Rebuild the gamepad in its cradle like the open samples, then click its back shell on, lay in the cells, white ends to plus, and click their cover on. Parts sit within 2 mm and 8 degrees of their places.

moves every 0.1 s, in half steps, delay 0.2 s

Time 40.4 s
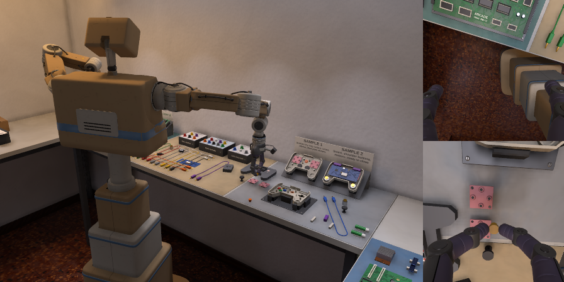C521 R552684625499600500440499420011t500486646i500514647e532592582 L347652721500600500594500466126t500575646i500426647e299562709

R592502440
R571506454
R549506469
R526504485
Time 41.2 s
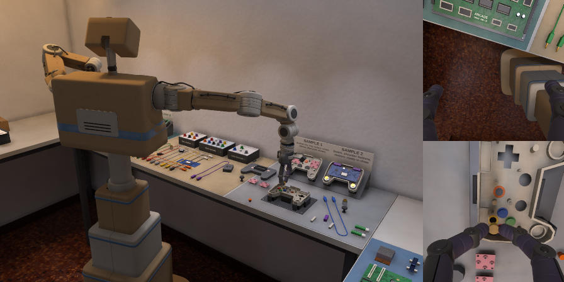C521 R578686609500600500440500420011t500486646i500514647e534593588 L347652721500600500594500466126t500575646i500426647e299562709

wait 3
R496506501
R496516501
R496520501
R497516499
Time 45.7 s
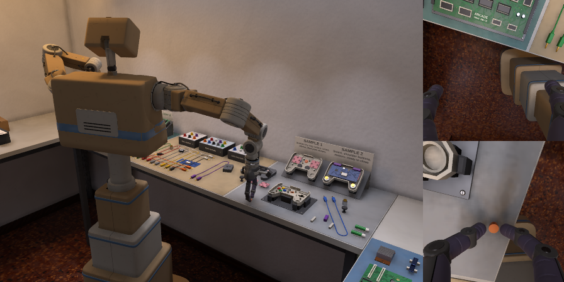C521 R539697592500600500455500411016t500483646i500515647e519592556 L347652721500600500594500466126t500575646i500426647e299562709

Rt500501500i500497499
Rt500501499
hold
hold
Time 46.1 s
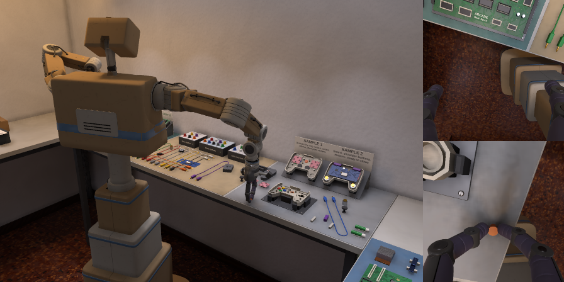C521 R539698592500600500455500411010t500485647i500513648e519593556 L347652721500600500594500466126t500575646i500426647e299562709

hold
R499490498
R497474499
R497430499e480490475
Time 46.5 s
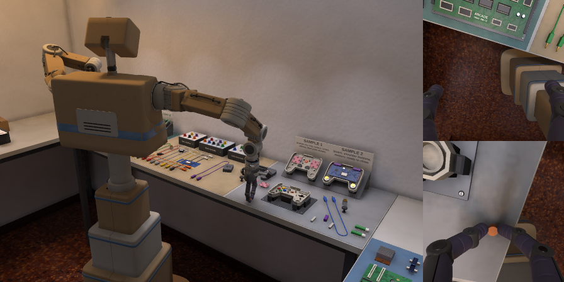C521 R539698592500600500455500411010t500485646i500513647e519593556 L347652721500600500594500466126t500575646i500426647e299562709

R496394498e474474469 Le503500501
R497416495e484472484
R498462497e498484497
hold
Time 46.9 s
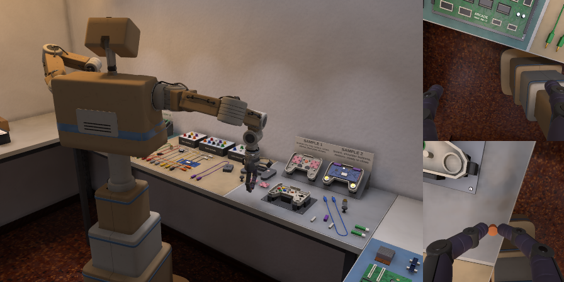C521 R540683592500600501455501411010t500485646i500513647e515590552 L347652721500600500594500466126t500575646i500426647e299562709

R499498498
B501500502
R496496498 B504496511
B510491528
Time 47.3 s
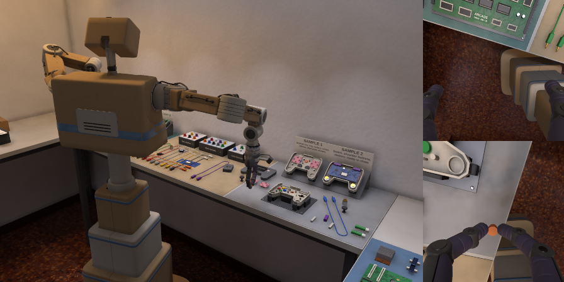C521 R540682592500600500455500411010t500485646i500513647e515588551 L347652721500600500594500466126t500575646i500426647e299562709

B516485545
B520482555
B520482555
B516486542
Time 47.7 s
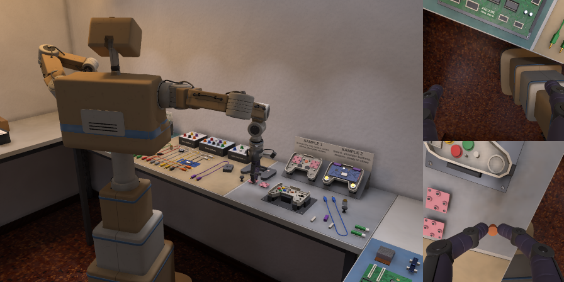C521 R546681608500600500463500407010t500485646i500513647e524588562 L343652719500600500597500475126t500575646i500426647e297562704

B509492525
hold
hold
hold
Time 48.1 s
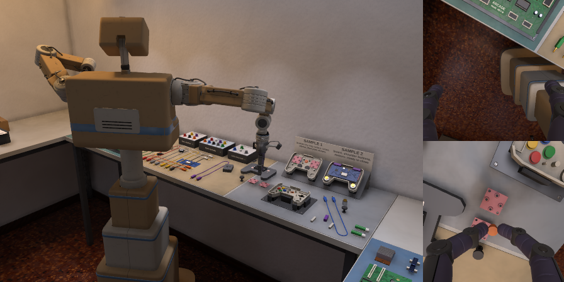C521 R554682628499600500473500404010t500485646i500513647e537588583 L340652718500600500599500485126t500575646i500426647e295562696

hold
hold
hold
hold
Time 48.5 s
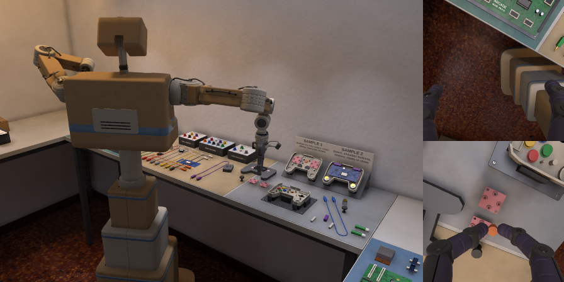C521 R554681628500600500473500404010t500485646i500513647e537588583 L340652717500600500599500485126t500575646i500426647e295562696

hold
hold
hold
R518498483e499484498
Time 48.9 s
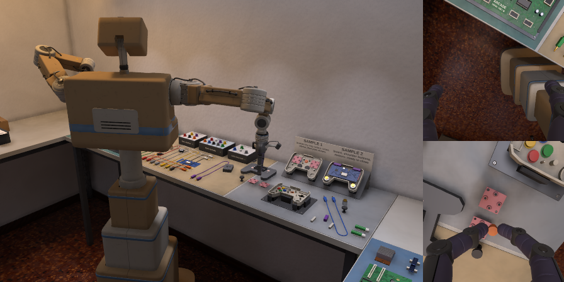C521 R553681628500600500473500404010t500485646i500513647e537588583 L340652717500600500599500485126t500575646i500426647e295562696

R540500463e495478493
R563502443
R578506433
R584508428502502499500
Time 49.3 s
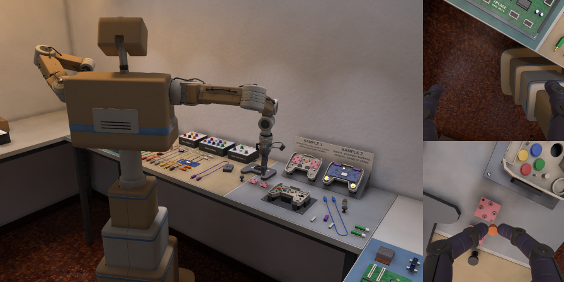C521 R559682623499600500473500404010t500485646i500513647e537586583 L340652717500600500599500485126t500575646i500426647e295562696

R586508427
R576506434499502498500
R564504442
R549506455e514516520
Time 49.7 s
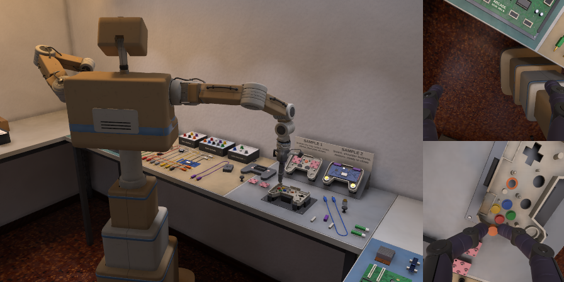C521 R576684609499600501472500404010t500485646i500513647e537584584 L340652717500600500599500485126t500575646i500426647e295562696

R534506467e510518515
R519504482e508510509
Re505502504
hold
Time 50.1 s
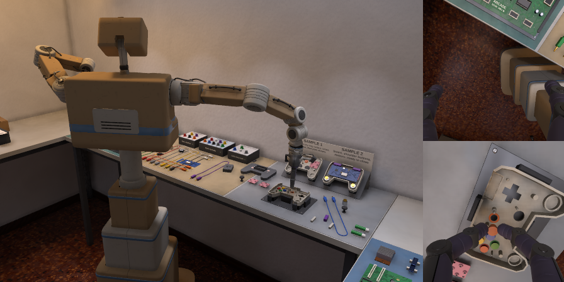C521 R586686600499600500472500404010t500485646i500513647e540587588 L340652717500600500599500485126t500575646i500426647e295562696

hold
hold
hold
hold
R498498497
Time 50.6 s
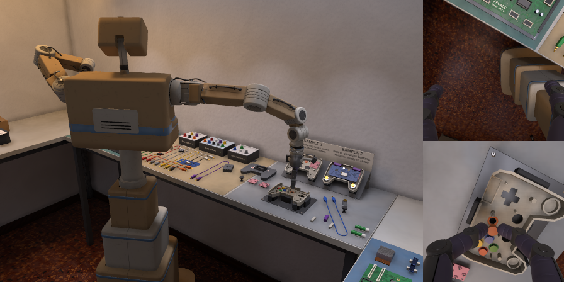C521 R586686600500600500472500404010t500485646i500513647e541587589 L340652717500600500599500485126t500575646i500426647e295562696

hold
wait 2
R497506499
R498514501
R498516501
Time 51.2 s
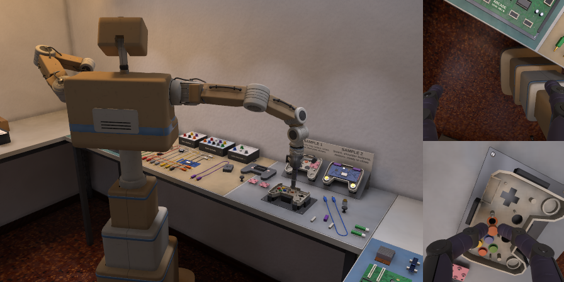C521 R586686600500600500472500404010t500485646i500513647e541587589 L340652717500600500599500485126t500575646i500426647e295562696

R499514498
R498512497
R498508497
hold
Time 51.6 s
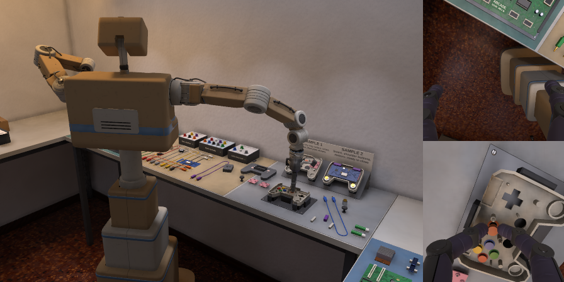C521 R587690600500600500472500404010t500485646i500513647e541589590 L340652717500600500599500485126t500575646i500426647e295562696

R497498499
hold
hold
Ri500499499
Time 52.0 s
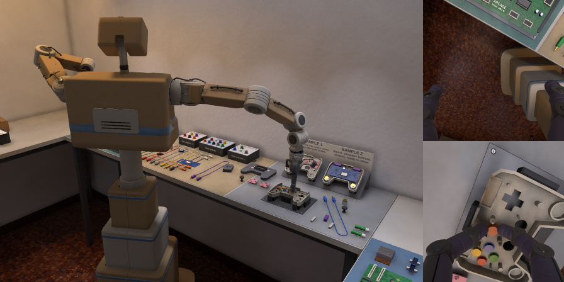C521 R586691600500600500472500404010t500485646i500513647e542590591 L340652717500600500599500485126t500575646i500426647e295562696

Rt500501500i500499500
Rt500499500i500501500
Rt500496500i500503500
hold
Rt500498500i500504500
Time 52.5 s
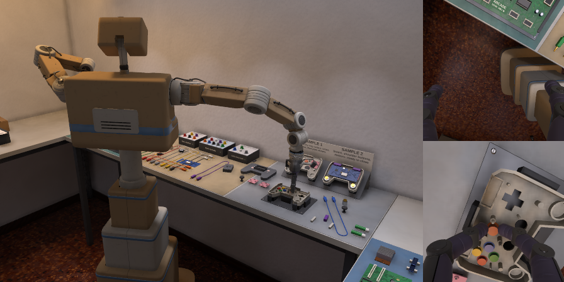C521 R586691600500600500472500404011t500485646i500513647e542590591 L340652717500600500599500485126t500575646i500426647e295562696

Rt500501500i500502500
hold
hold
R499476498t500488500i500512500
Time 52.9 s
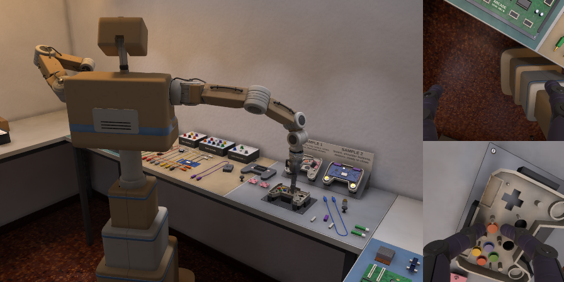C521 R586691600500600500472500404017t500483646i500517647e542590591 L340652717500600500599500485126t500575646i500426647e295562696

R493456505t500485500i500514500
R469454526502504499500
R442468554502506499500
R421482576500508500500
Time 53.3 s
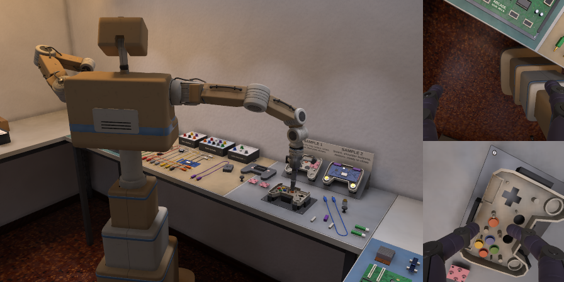C521 R586686601500600500471500404039t500471646i500527647e541587589 L340652717500600500599500485126t500575646i500426647e295562696

R408490592500508500500e493506490
R403496595500510500500e501514502
R401498599501512502500e510518515
R399498598501514502500
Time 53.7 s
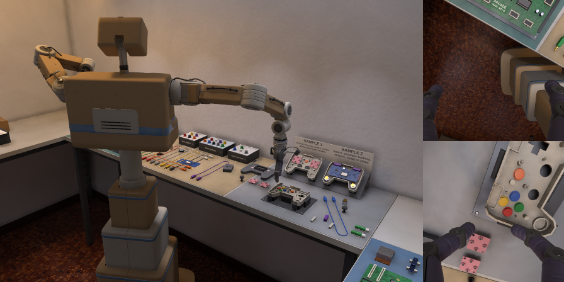C521 R570683617501600500466500406046t500468646i500531647e538585584 L340652717500600500599500485126t500575646i500426647e295562696

R403498595501514502500
R401496596501514502500
R403498595501516502500
R401498596501516502500
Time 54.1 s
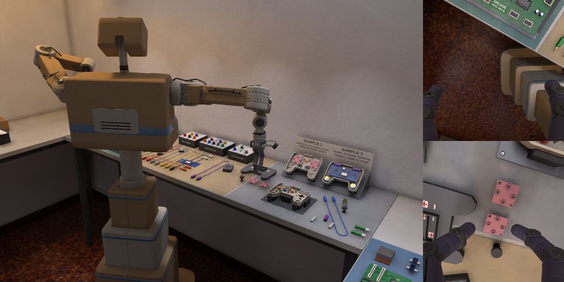C521 R550683638501600500457500410046t500468646i500531647e541588590 L340652717500600500599500485126t500575646i500426647e295562696

R402498594499518503500
R402496594501518502500
R403496595501518502500
R401496596501518502500e491510651
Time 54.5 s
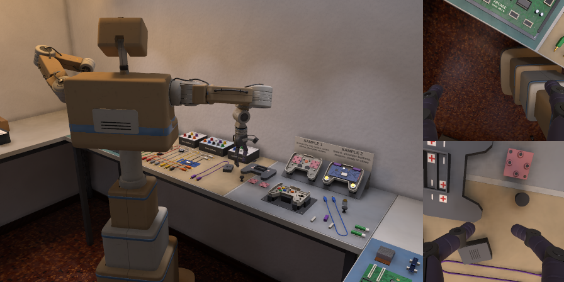C521 R531683657501600499447500415046t500468646i500531647e548591610 L340652717500600500599500485126t500575646i500426647e295562696

R399498598501518502500e473502659
R401496596501518502500e456486656
R400498595501518502500e440478650
R403496595500518500500e426476637
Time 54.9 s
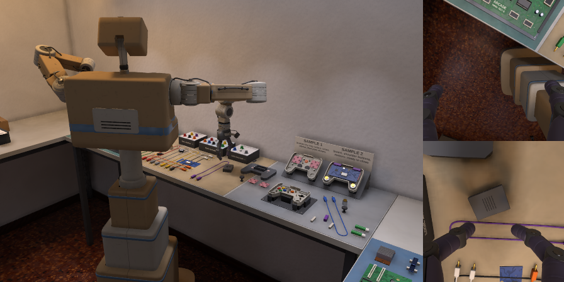C521 R511683678500600500438500422046t500468646i500531647e547594640 L340652717500600500599500485126t500575646i500426647e295561696

R403496595500516500500e416486622
R404496594501514502500e413496603
R402498594503514501500
R402496594503514501500
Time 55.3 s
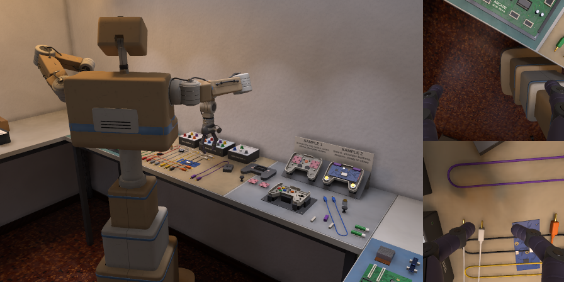C521 R491683698501600499429500430046t500468646i500531647e532590669 L340652717500600500599500485126t500575646i500426647e295561696

R402496594501514502500e388496577
R403502595501512502500e376492567
R409506591503510501500
R420520581503510501500
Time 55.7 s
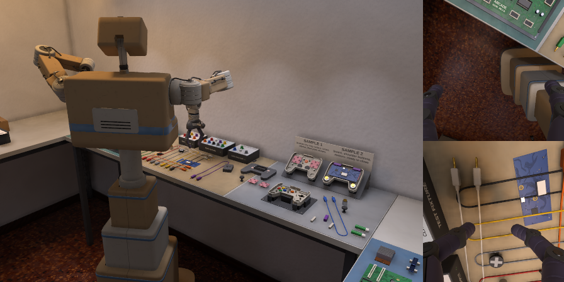C521 R471683717500600499422499438046t500468646i500531647e512590686 L339652717500600500599500485126t500575646i500426647e295561696

R434532567503508501500
R459538540
R479538522503502501500
R496524508
